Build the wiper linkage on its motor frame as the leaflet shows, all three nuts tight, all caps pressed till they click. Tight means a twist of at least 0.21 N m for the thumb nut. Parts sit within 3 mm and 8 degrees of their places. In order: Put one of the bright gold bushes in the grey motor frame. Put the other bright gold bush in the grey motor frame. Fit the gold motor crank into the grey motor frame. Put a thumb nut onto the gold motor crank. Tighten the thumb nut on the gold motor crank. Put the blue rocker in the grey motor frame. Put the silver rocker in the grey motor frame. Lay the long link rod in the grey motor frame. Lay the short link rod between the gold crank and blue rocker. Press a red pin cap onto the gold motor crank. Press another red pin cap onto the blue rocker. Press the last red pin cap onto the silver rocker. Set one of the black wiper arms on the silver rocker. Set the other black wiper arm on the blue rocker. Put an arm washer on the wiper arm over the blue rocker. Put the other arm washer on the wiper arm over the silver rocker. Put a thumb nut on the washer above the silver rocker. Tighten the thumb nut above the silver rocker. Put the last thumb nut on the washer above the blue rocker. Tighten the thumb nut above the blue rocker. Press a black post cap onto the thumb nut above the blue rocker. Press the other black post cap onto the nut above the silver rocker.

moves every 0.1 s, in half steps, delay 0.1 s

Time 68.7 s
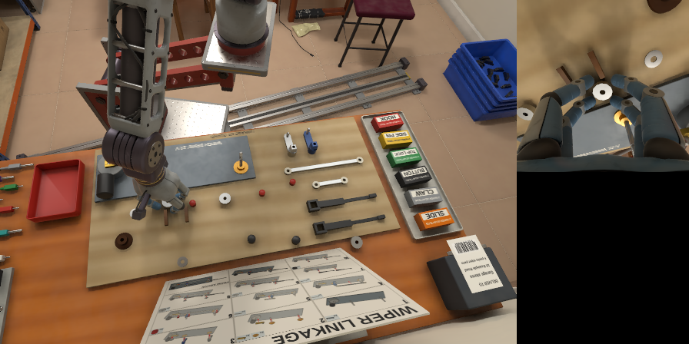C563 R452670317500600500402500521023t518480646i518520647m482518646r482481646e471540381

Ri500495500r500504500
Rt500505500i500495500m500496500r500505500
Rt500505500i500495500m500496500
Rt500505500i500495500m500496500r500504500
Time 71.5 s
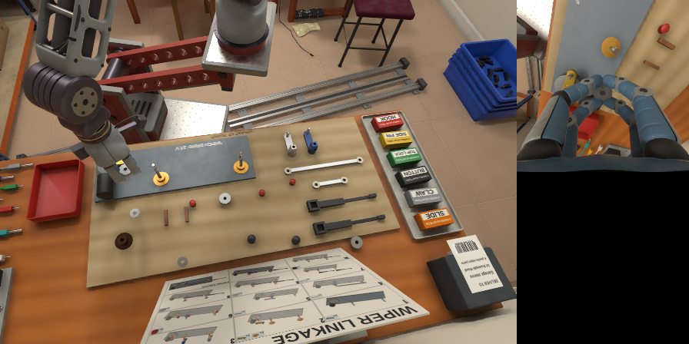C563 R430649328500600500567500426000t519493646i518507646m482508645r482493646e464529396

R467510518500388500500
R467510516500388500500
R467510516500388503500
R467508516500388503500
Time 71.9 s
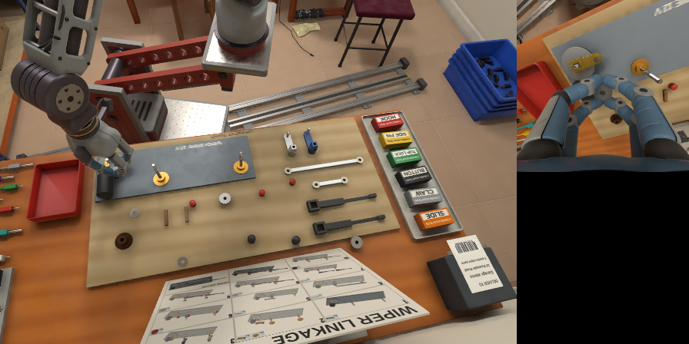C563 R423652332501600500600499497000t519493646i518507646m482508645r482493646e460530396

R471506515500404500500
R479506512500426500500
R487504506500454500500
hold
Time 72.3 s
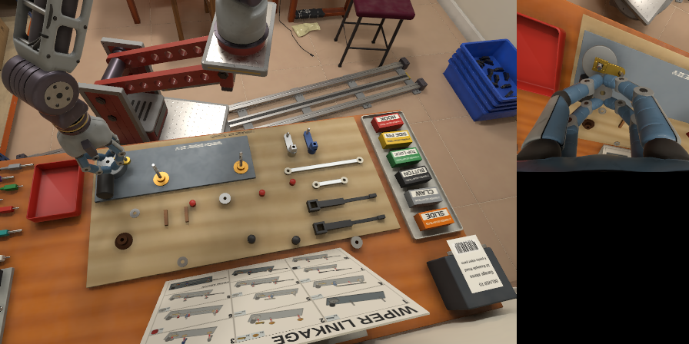C563 R418653335500600500583500556000t519493646i518507646m482508645r482493646e457531397

R500500500500496500500t499503499i500495498m500497499r500504498
hold
Rr500504499
R493502507
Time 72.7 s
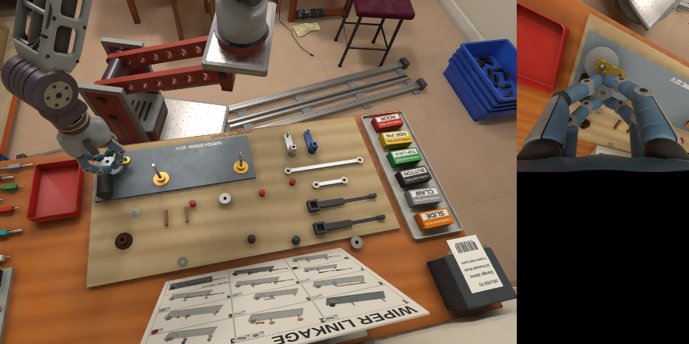C563 R418653335500600500580500560000t519493646i518507646m482508645r482493645e456531397

R484504519
R479510527
R481514525
R487512516
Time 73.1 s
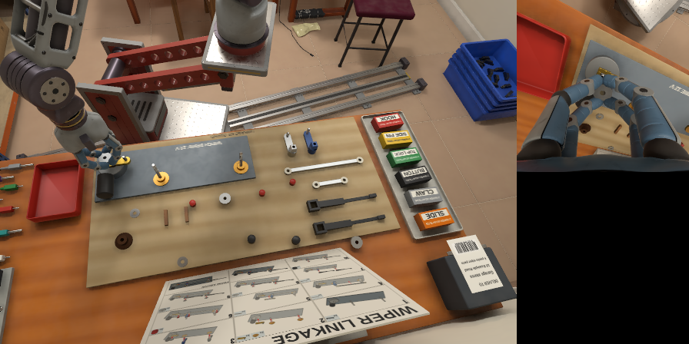C563 R415655339500600500580500559000t519493646i518507646m482508645r482493646e455531399

hold
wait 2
R501502502
R501506502
R500508500
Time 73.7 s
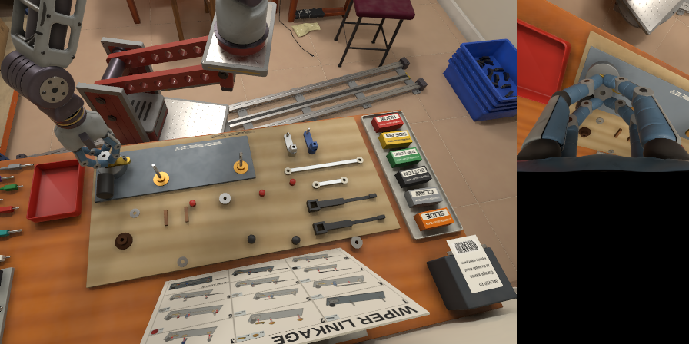C563 R413656340500600500580500559000t519493646i518507646m482508645r482493646e454531399

R500510500
R500510500
R501510502
R500506500
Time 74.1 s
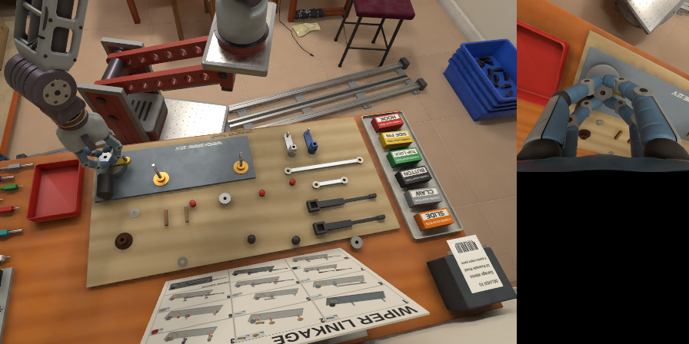C563 R413658340500600500580500559000t519493646i518507646m482508645r482493646e453532398

hold
hold
hold
R500506500t500506497i500491496m500493497r500508496
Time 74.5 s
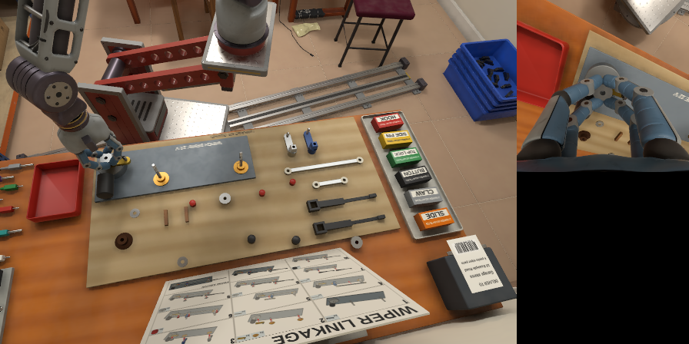C563 R413658340500600500580500559000t519493646i518507646m482508645r482493646e453532398

R500512500500506500500i500490496m500492497r500509496
R500510500500548500500
R500504500500594500500t499506497i500490495m500492496r500509496
R500502500500618500500t499507497i500490495m500490496r500510495
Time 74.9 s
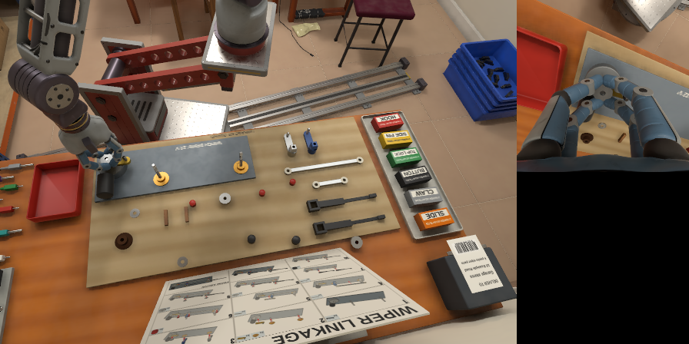C563 R413660340500600500587500549000t519494645i518505646m482507645r482494645e453533397

R500502500500622500500t499508497i500488495m500489495r500511495
R500502500500622500500i500488495m500488495r500512495
R500502500500622500500i500488494m500489495
R500502500500624500500t499508496
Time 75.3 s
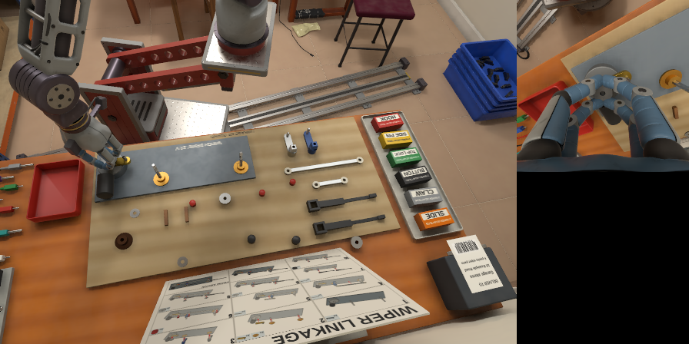C563 R413660340500600500594500467000t519495645i518505645m482506645r482495645e453533397

R500502500500624500500i500488494m500489495
R501502502499622498500
R501502502499622498500
R501502502500622500500
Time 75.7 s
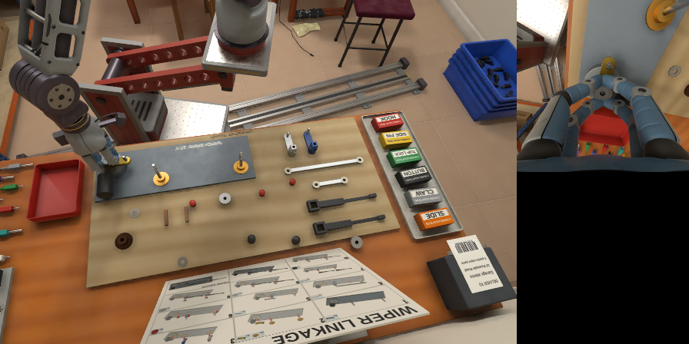C563 R413660340500600500535500406000t519495645i518504645m482506645r482495645e453533397

R502502499502622499500
R502502499502622499500
R501502502500624500500
R501502502500622500500
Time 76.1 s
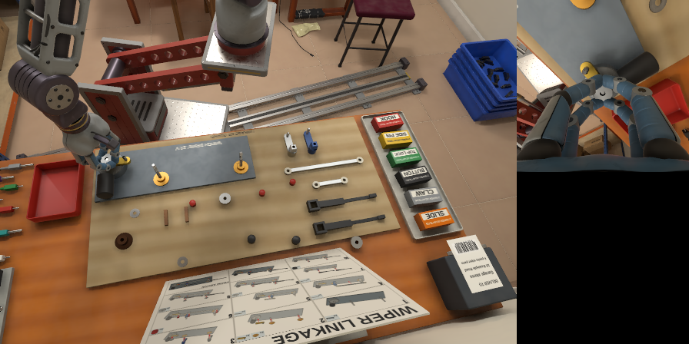C563 R413660340500600500450500413000t519495645i518504645m482506645r482495645e452533397

R503502500500622500500
R502502499500622500500
R502502499500622500500
R500502500500622500500
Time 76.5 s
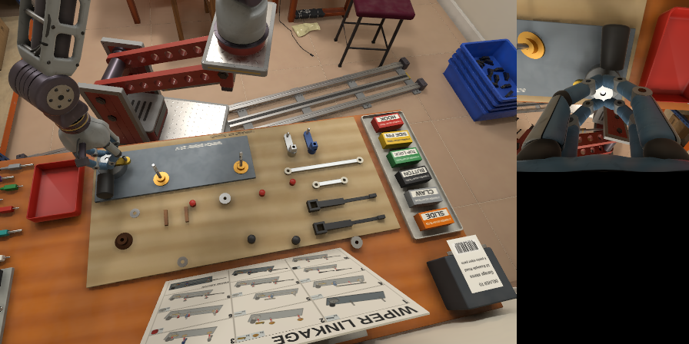C563 R413660340500600500402500482000t519495645i518505645m482506645r482496645e453533397

R500502500500624500500
R503502500500624500500
R503502500500622500500
R503502500500622500500
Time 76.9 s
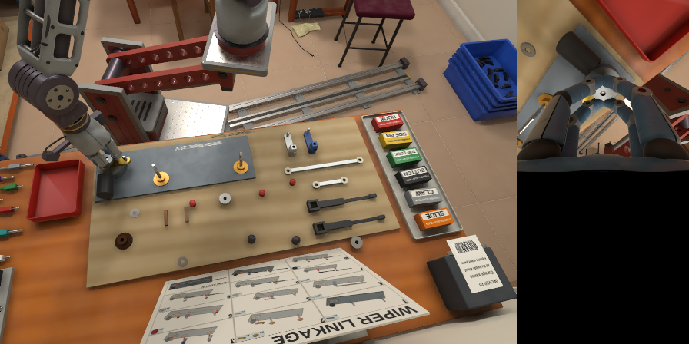C563 R413660340500600500424500565000t519495645i518505645m482506645r482496645e452533397

R500502500500622500500
R500502500500622500500
R502502499500614500500
R503502500500574500500
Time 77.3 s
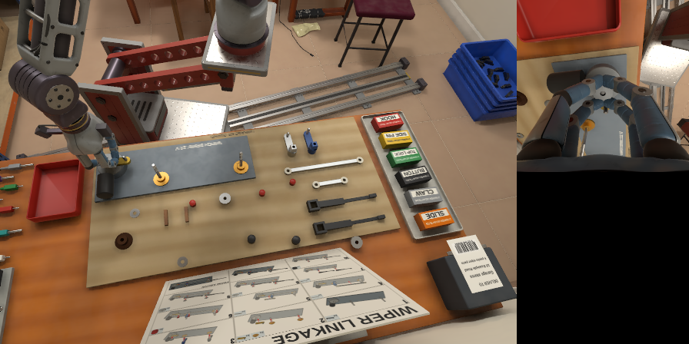C563 R413660340500600500500500600000t519495645i518505645m482506645r482496645e452533397

R503502500500530500500
hold
hold
hold
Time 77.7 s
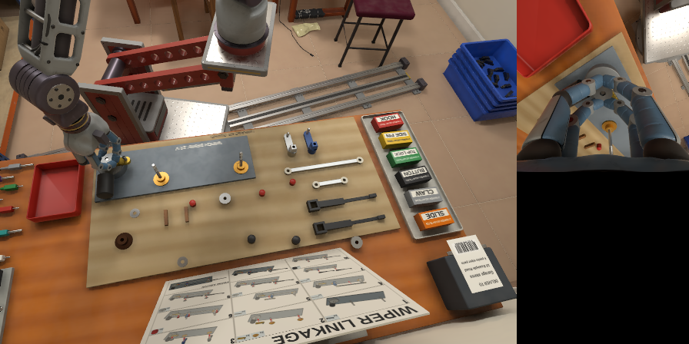C563 R413660340500600500533500594000t519495645i518505645m482506645r482496645e453533397

Rt499503498i500494497m500494497r500505497
Rt499494500i500505500m500504500r500495500
Rt499488501i500513501m500511501r500487501
Rt499487502i500514502m500512502r500487502
Rt500489502i500514502m500512502r500487502
Rt500494501i500507501m500505501r500494501
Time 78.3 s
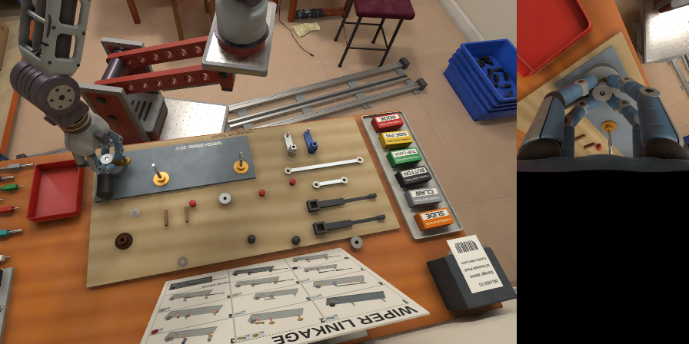C563 R414660340500600500533500594017t518483647i518516646m482516646r482484646e453533397

Rt500499500i500501500r500499500
R497498500t500502500m500499500
R497486500
R500476500500492500500
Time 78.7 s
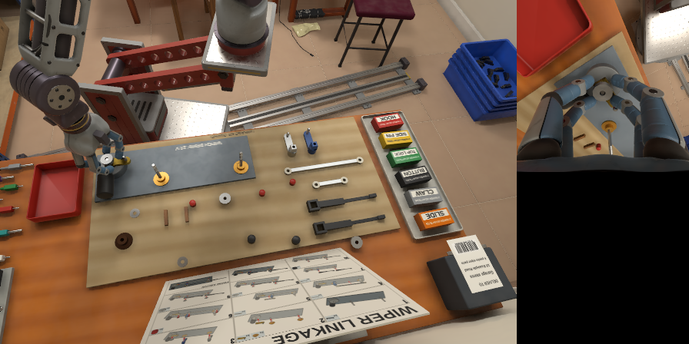C563 R413660340500600500533500594022t518481647i518519647m482519647r482481647e453533397

R500480500500454500500i500499500
R500494500500410500500
R500500500500386500500
R500500500500382500500
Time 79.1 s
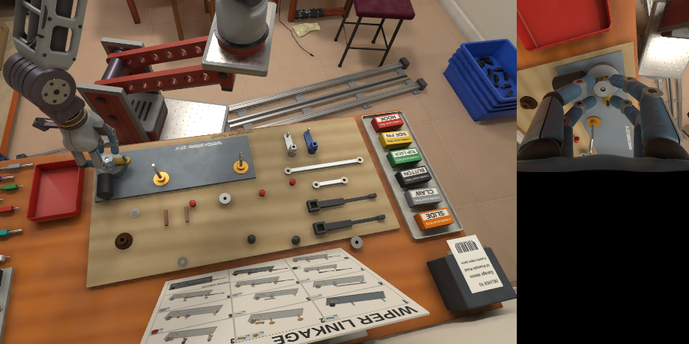C563 R413657340500600500491500600021t518482647i518518647m482518647r482481646e453531399

R500500500500380500500
R500500500500380500500
R500500500500380500500
R500500500500382500500
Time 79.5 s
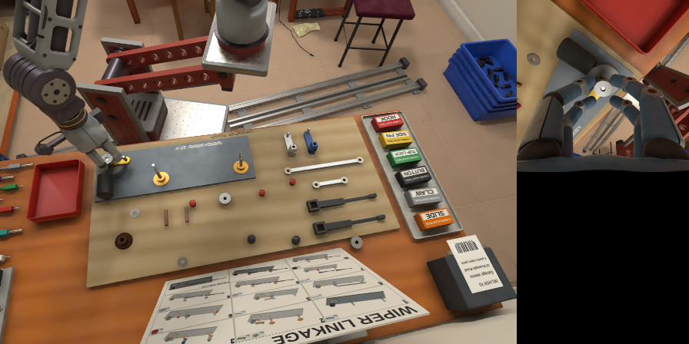C563 R413657340500600500419500558020t518482647i518518647m482518647r482481646e453531399

R500500500500382500500
R500500500500380500500
R500500500500380500500
R500500500500382500500
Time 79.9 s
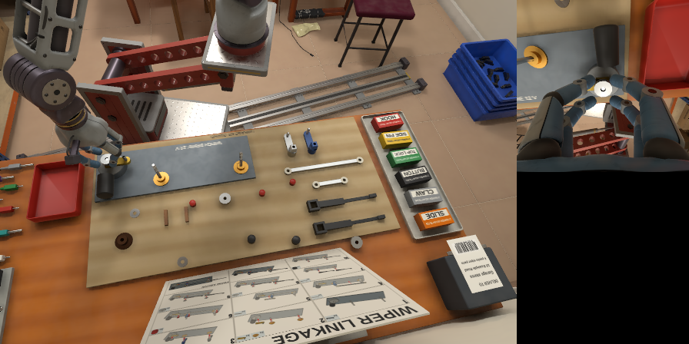C563 R413657340500600500403500477020t518482647i518518647m482518647r482481646e453531399

R500500500500382500500
R500500500500380500500
R500500500500380500500
R500500500500380500500
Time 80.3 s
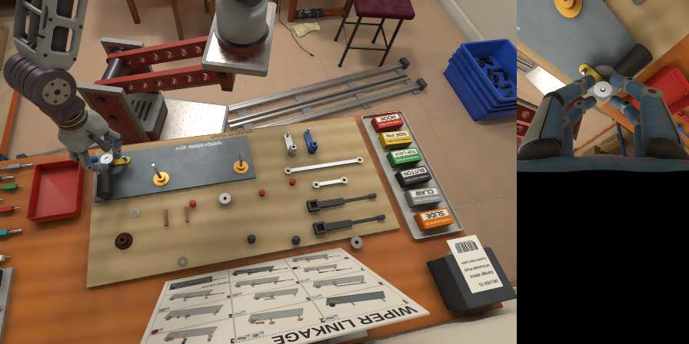C563 R413657340500600500453500412020t518482647i518518647m482518647r482481646e454531399

R500500500500382500500
R500500500500382500500
R500500500500380500500
R500500500500380500500
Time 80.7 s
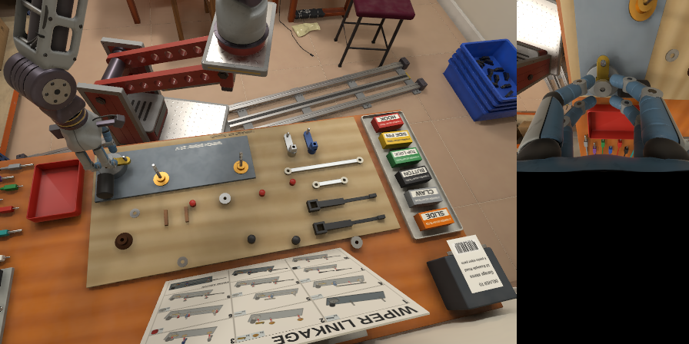C563 R413657340500600500536500407020t518482647i518518647m482518647r482481646e454531399

R500500500500380500500
R500500500500382500500
R500500500500382500500
R500500500500380500500
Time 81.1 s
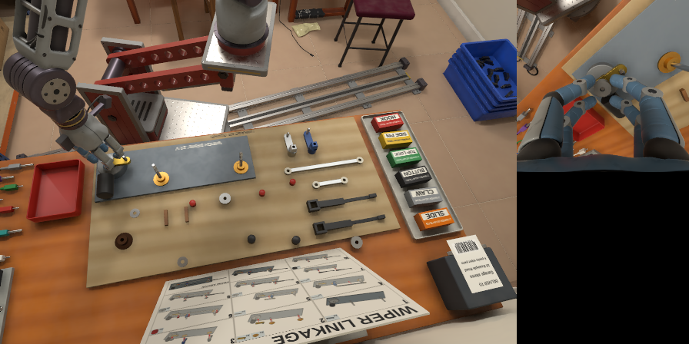C563 R413657340500600500594500465020t518482647i518518647m482518647r482481646e453531399

R500500500500380500500
R500502500500388500500
R500506500500428500500
R500508500
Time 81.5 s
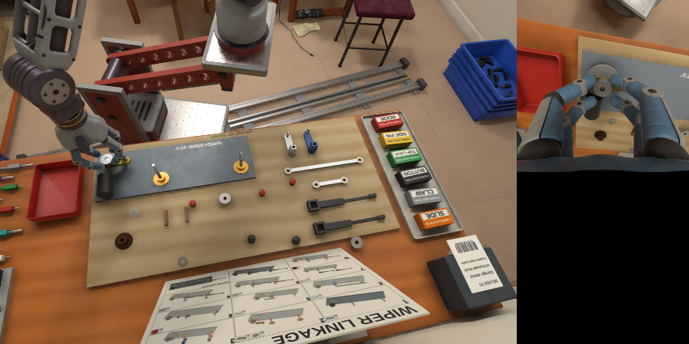C563 R413657340501600500590500544020t518482647i518518647m482518647r482481646e453532399

R500512500
R500512500
R500508500
hold
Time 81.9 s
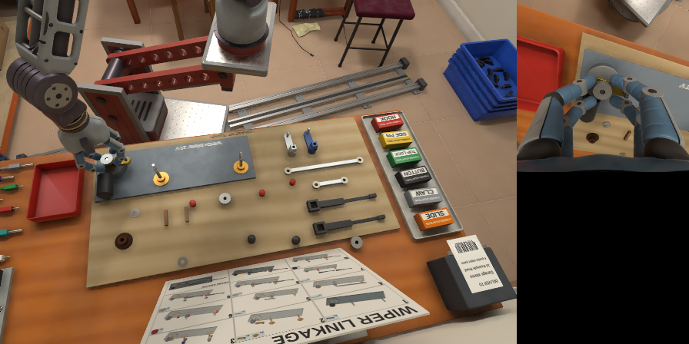C563 R413659340501600500588499548020t518482647i518518647m482518647r482481646e453533398

hold
Rt500503500i500498500m500498500r500501500
Rt500506500i500495500m500495500r500505500
Rt500506500i500495500
Rt500506500i500495500m500495500r500505500
Rt500506499i500495500m500495500r500505500
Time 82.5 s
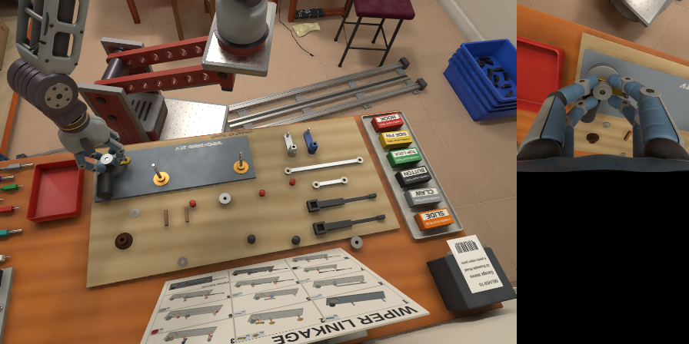C563 R413659340501600500588500548012t518487647i518515647m482515647r482485647e453533398

Rt500507499i500495500m500495500r500505500
Rt500507499i500495500m500495500r500505500
Ri500494500m500495500r500505500
Ri500494500m500494500r500505500
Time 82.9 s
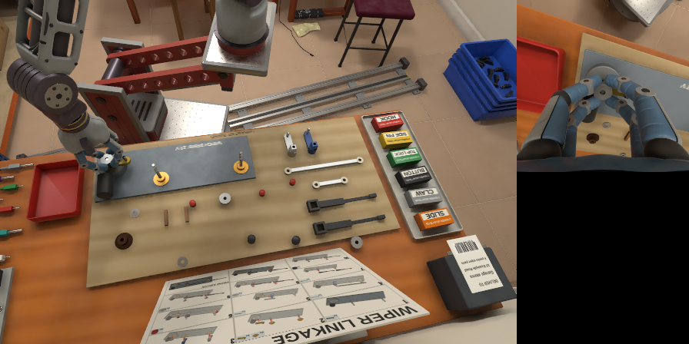C563 R413659340500600500588500548002t519492647i518510647m482510647r482490647e453533398

Rt500502499i500497499m500497499r500502499
Rt499507497i500491496m500491496r500508496
Rt499511495i500485493m500486493r500514494
R500500500500506500500t499514494i500482491m500483492r500517492
R500500500500544500500t499511495i500486493m500487494r500513494
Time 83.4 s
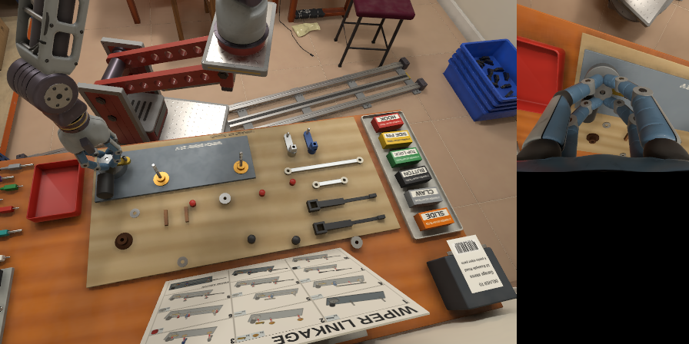C563 R413659340501600500588500548000t519494647i518507647m482506646r482492646e453533398

R500500500500588500500t499508496i500488494m500489495r500511495
R500500500500612500500t499507497i500490495
R500500500500616500500i500489495
R500500500500616500500t499508496i500487494m500488494r500512494
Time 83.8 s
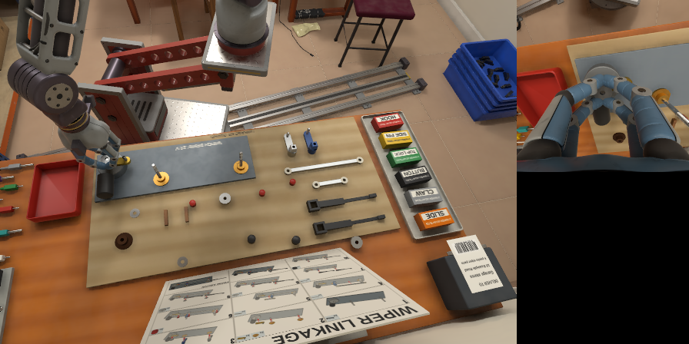C563 R413660340500600500600500498000t519497646i518506646m482505646r482494646e453533398

R500500500500616500500t499509496i500486493m500487494r500514494
R500500500500616500500t499510495i500485492m500486493r500514493
R500500500502616499500
R500500500502616499500r500514493
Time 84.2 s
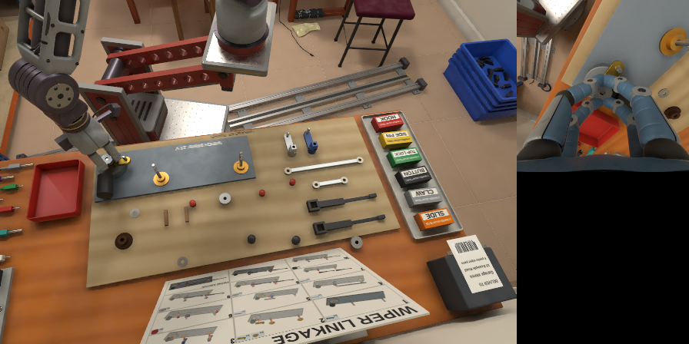C563 R413660340500600499566500425000t520497646i518506646m482505646r482494646e453533398

R500500500500616500500
R501500502500616500500
R501498502500616500500
R500500500500616500500
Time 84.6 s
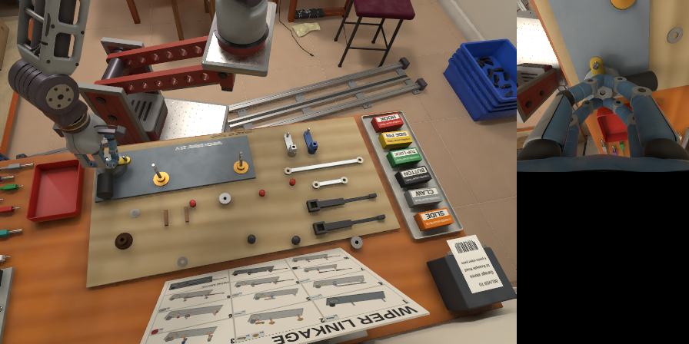C563 R413660340500600500490500401000t520498646i518505646m482505646r482494646e453533397

R500500500500616500500
R501498502500616500500
R501498502500616500500
R500500500500616500500
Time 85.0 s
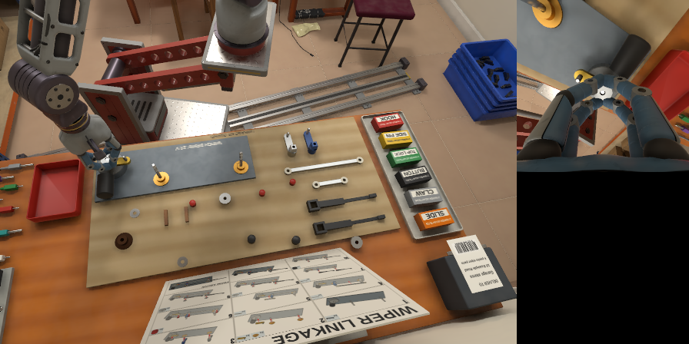C563 R413660340500600500420500441000t520498646i518505646m482505646r482494646e453533397

R500500500500616500500
R500498500500616500500
R500500500500616500500
R500500500500616500500
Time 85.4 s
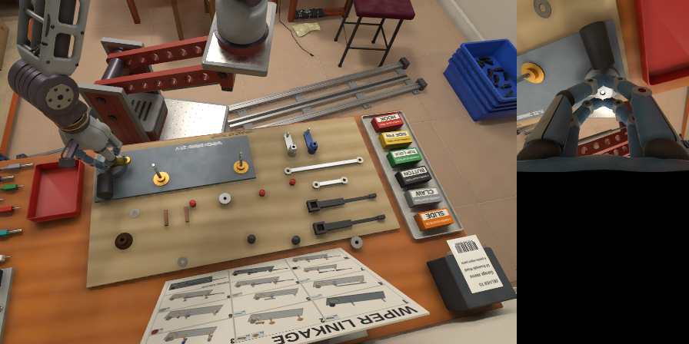C563 R413660340500600500402500519000t520498646i518505646m482505646r482494646e453533397

R502498499500616500500
R502500499498616501500
R500500500498616501500
R500498500500616500500
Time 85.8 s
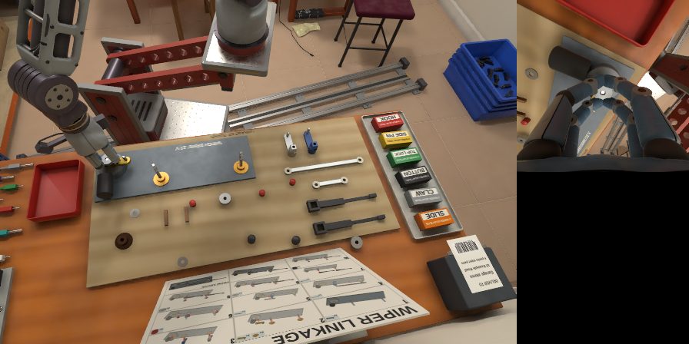C563 R413660340500600500448500585000t520498646i518505646m482505646r482494646e453533397

R500500500500608500500
R500500500500570500500
R500498500500528500500
Rt499506497i500490495m500491496r500509496
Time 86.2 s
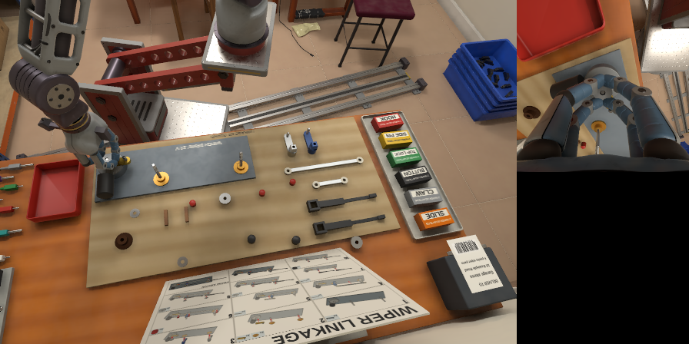C563 R413660340500600500515500599000t520498646i518505646m482505646r482494646e453533398

hold
hold
Rt499501498i500495497m500496497r500505497
Rt499492500i500505499m500505499r500495499
Rt499486500i500511500m500512500r500489500
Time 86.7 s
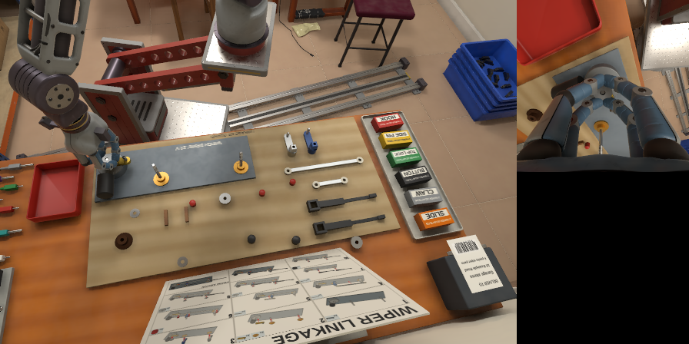C563 R413660340500600500518500598000t520497646i518506646m482506646r482494646e453533398

Rt499485501i500512501m500513501r500488501
Rt499488501i500511501m500512501r500489501
Rt499496501i500505501m500506501r500495501
Ri500501500m500501500r500499500
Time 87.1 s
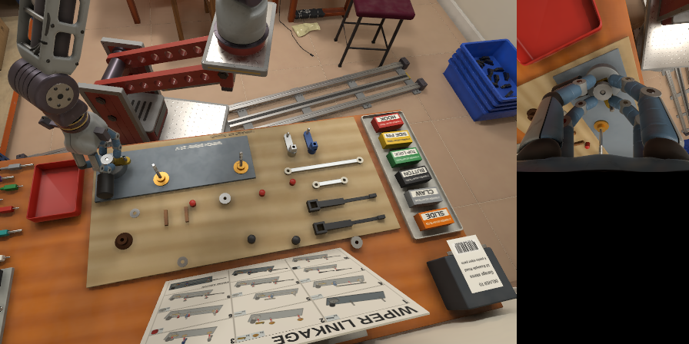C563 R413660340500600500518500598020t519481646i518517647m482518646r482482646e453533398

Rt500502500r500501500
R500490500
R500482500500492500500m500499500
R500484500500454500500
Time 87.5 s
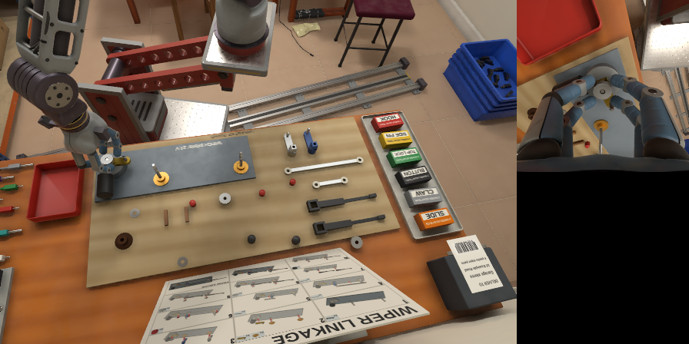C563 R413658340500600500517500599021t518482647i518519647m482519646r482481646e453532398

R500494500500412500500
R500500500500390500500
R500500500500386500500
R500500500500384500500
